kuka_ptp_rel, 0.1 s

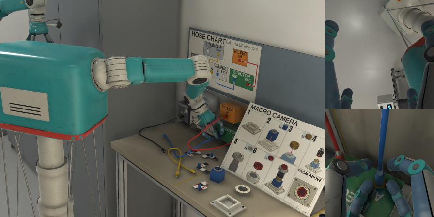R joints 68 69 -103 82 63 -69 25, 453 -582 63, 1 -57 -82, 96 24 -16, 31, tips 0 -22 123, 22 0 123, 0 23 123, -22 0 123. L joints 99 62 -46 133 -50 102 11, 239 179 428, 0 0 -100, 0 -100 0, 126, tips 0 73 123, 73 0 123, 0 -73 123, -73 0 123. Torso joints 559. Camera -1181 -843 835, 88 28 -37, 32 -95 3

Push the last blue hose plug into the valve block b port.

R: PTP_REL {A1 0.81, A2 1.06, A3 0.32, A4 3.26, A5 -0.38, A6 -0.80, A7 0.26}
R: GRIP(34.3)
